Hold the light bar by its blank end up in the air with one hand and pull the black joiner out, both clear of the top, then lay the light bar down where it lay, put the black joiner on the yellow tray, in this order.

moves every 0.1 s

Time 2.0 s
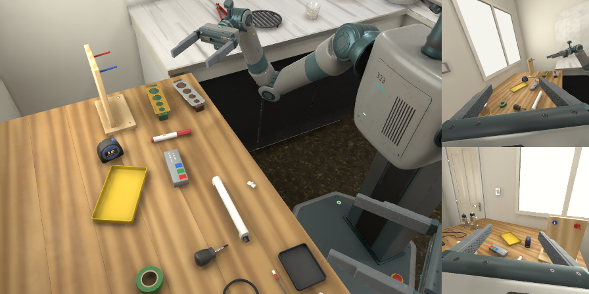C546 R477644482441507420421512559128e554715545 L552628330416507554555510583128e618707305

R501499500 L501499500
R501497500 L501497500
R501492500e499493500 L501492500e499494500
R501485501e500486499 L501485501e500487501
R501477501e500478499 L502477501e500478501
R502470501e498472500 L502471501e499472499
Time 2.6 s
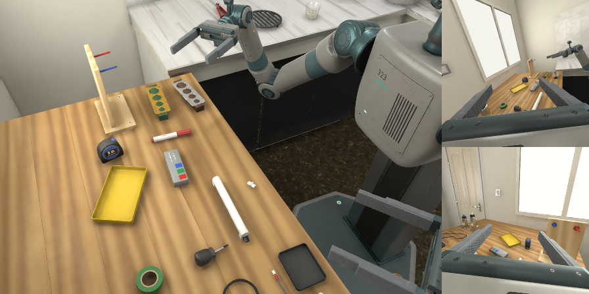C546 R477640482441507420421512559128e554711545 L552625330416507554555510583128e618703305

R501465500e495468502 L502466500e498468496
R501466500e496469502 L501467500e498469497
R501469500e498471501 L501469500e499471499
R501472500e500473500 L501472500e500473501
R501472500e500473499 L501472500e500473501
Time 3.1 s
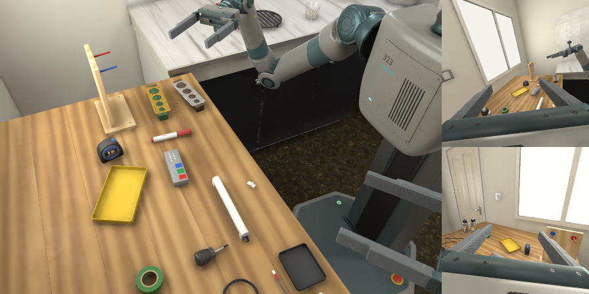C546 R477627482441507420421513559128e552698546 L552612330416507554555510583128e618690304

R501472500e500473499 L501472500e500473501
R501472500e501473499 L501472500e500473501
R501472501e501473499 L501472500e500473501
R502471501e500472499 L501471501e499472501
R502471501e500472499 L502471501e499473501
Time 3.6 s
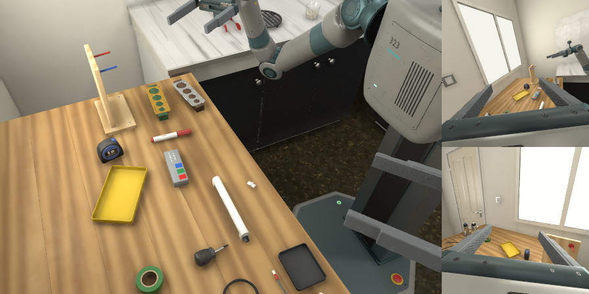C546 R477616482441507420421513559128e553687546 L552600330416507554555510583128e618679304

R502471500e500472499 L502471501e499473501
R501474500e502475498 L502475500e500476503
R501480500e504480497 L501481500e501481505
L501489500
hold
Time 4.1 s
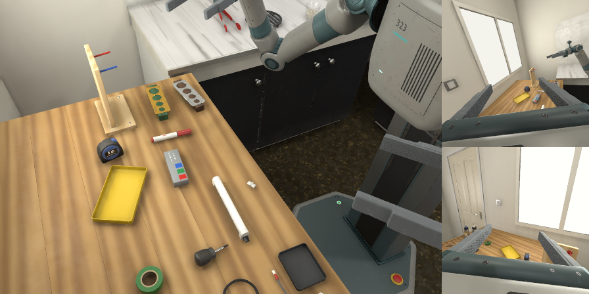C546 R477607482441507420421512559128e554677545 L552591330416507554555510583128e618670305

hold
L501498500
hold
hold
hold
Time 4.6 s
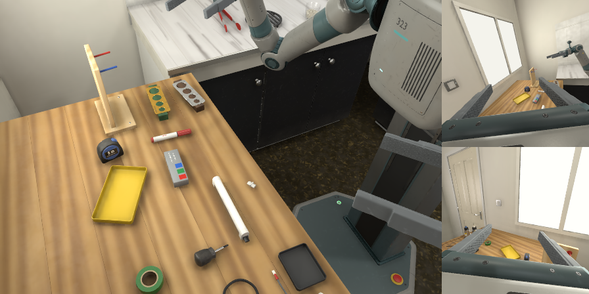C546 R477607482441507420421513559128e554677545 L552591330416507554555510583128e618669305

R504506492502497500496 L499506502499501499497
R506514483505493500489 L496514504498503498490
R509526471509489501500 L491527508496505496500
R511535463511485501493 L488537510494507495493
R513541457513483501500 L485545512493508494500
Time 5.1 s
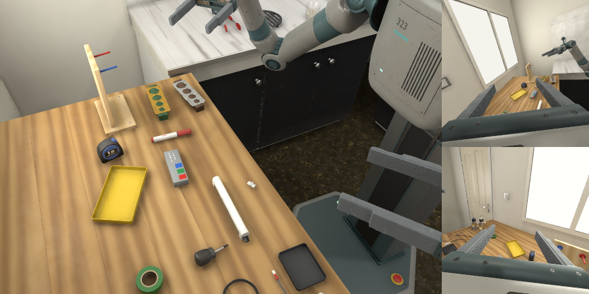C546 R479615472451515414414507550110e554678545 L549600332420513558560511579111e619672307

R515544455514482500493 L485549512492509493493e502513514
R515544455514481500500 L484550513492510492500e506511510
R515544456514481500493 L484550513492510492493e516506502
R515544456514481501500e483496488 L484550513492509492500e517504499
R515544456515481501492e481496486 L485550512491509493493e512504501
